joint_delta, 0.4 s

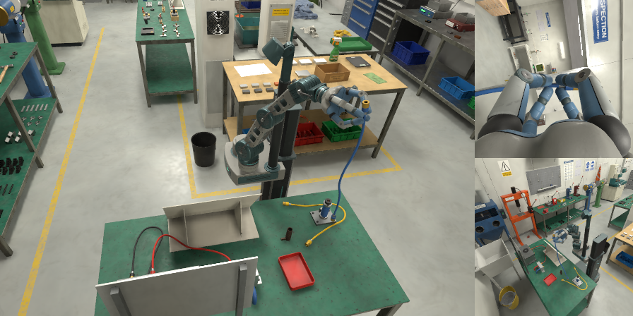R joints -83 -40 16 30 22 35 39, -114 667 755, -25 96 12, 81 14 57, 15, tips 0 -16 155, 17 0 156, 0 17 156, -15 0 154. Torso joints 567. Base. Camera 451 1363 1271, -19 -73 -66, -97 22 4

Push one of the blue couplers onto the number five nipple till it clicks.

R500500500500500500500486t500509495i482500490m500482490r515500492 B515500500
